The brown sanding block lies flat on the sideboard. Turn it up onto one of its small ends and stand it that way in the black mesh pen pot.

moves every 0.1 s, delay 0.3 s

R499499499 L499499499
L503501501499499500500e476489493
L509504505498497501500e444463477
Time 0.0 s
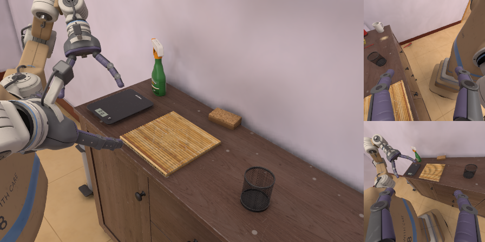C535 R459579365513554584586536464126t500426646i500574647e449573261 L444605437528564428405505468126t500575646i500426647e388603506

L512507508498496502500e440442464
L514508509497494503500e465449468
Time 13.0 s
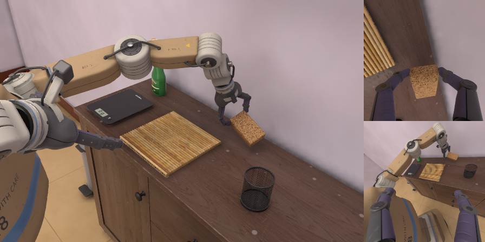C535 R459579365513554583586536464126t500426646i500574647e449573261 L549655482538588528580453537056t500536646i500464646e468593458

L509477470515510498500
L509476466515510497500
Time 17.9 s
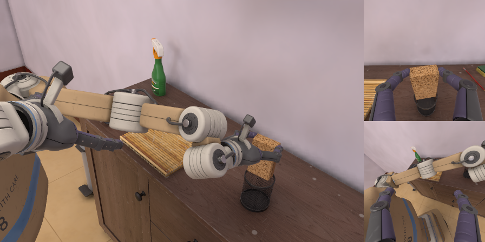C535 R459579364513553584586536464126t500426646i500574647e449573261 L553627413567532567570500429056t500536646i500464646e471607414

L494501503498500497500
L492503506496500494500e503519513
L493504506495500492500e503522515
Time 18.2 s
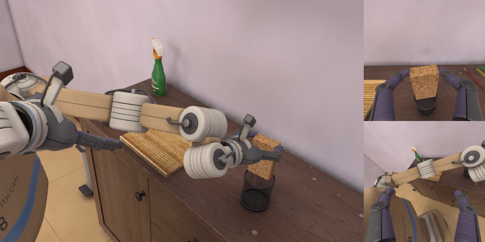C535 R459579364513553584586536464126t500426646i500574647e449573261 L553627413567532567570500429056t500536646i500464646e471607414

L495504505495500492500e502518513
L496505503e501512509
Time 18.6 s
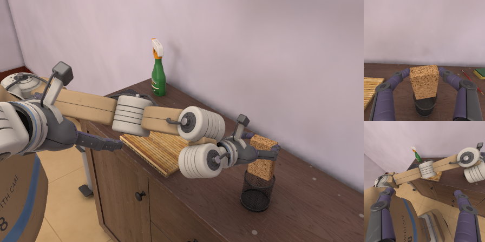C535 R459580364513553584586536464126t500426646i500574647e449573261 L552628414570530565570491429056t500536646i500464646e472614418

L494502504e500508505
L496500502501500502500e500502501
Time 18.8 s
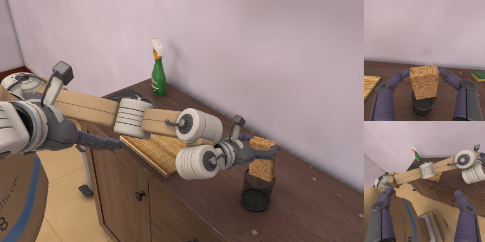C535 R459579364513553584586536464126t500426646i500574647e449573261 L552629414571529564569486429056t500536646i500464646e473617420

L500500499503500504500e500492496
L503501496506500507500
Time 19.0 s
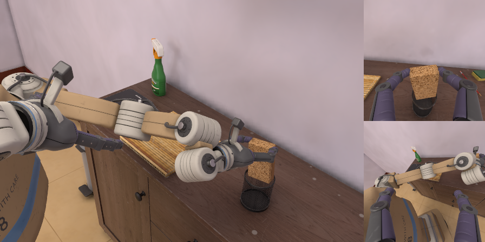C535 R459579364513553584586536464126t500426646i500574647e449573261 L551631415571529564570487429056t500536646i500464646e472619422

L505501495507500508500
hold
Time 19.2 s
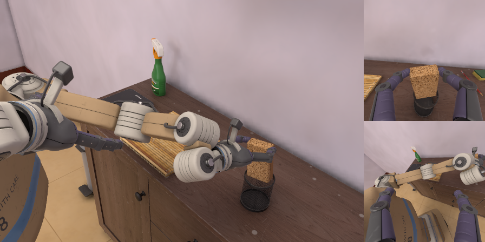C535 R459580364513554584586536464126t500426646i500574647e449573261 L551631415571529565570488429056t500536646i500464646e472620422

L499498500
L498499501
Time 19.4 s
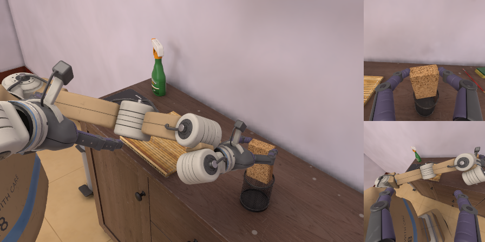C535 R459579364513554584586536464126t500426646i500574647e449573261 L552632414569530566570494429056t500536646i500464646e472617420

hold
L498500501
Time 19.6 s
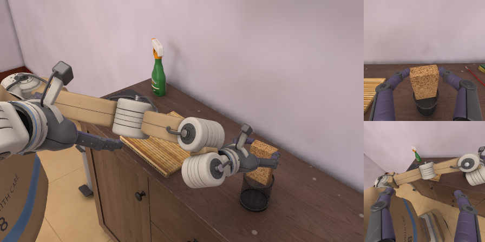C535 R459579364513553584586536464126t500426646i500574647e449573261 L553632413568530567571500429056t500536646i500464646e472614417

L498509501
L498519501
L498527501
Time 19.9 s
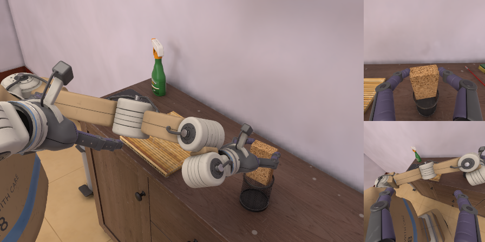C535 R459579364513553584586536464126t500426646i500574647e449573261 L553632413568530567570500429056t500536646i500464646e472614417

L498530501
L498528502
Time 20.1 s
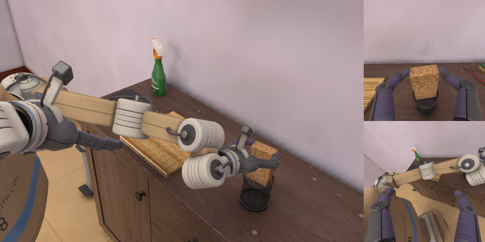C535 R459579364513553584586536464126t500426646i500574647e449573261 L553634413568530567570499429056t500536646i500464646e472615417

L498524501
L498517501
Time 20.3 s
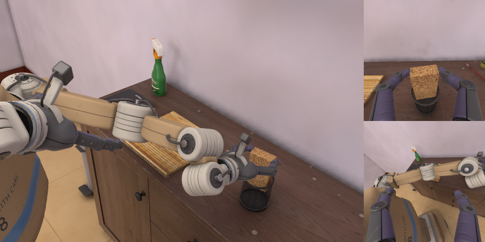C535 R459579364513553584586536464126t500426646i500574647e449573261 L553640413568530567570500429056t500536646i500464646e472617418

L497512501
L498508501
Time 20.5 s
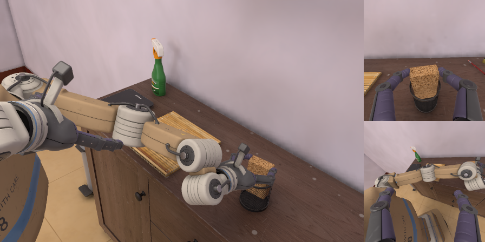C535 R459579364513553584586536464126t500426646i500574647e449573261 L553647413568530567570500429056t500536646i500464646e472620418

L498505501t500479495i500532491
Lt500493499i500511499
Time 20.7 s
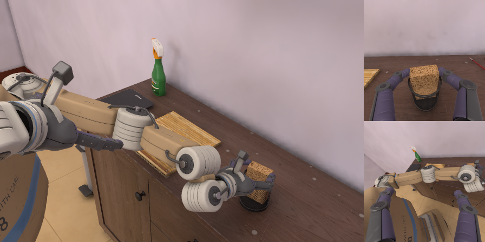C535 R459579364513553584586536464126t500426646i500574647e449573261 L553651413568530567570500429056t500536646i500464646e471621417

L498500501t500501500i500499500
Lt500503500i500497500
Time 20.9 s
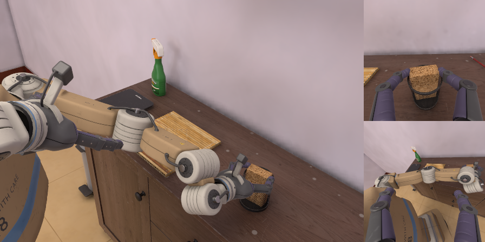C535 R459579364513553584586536464126t500426646i500574647e449573261 L553653413568530567570500429056t500536646i500464646e471622417

Lt500504500i500496500
hold
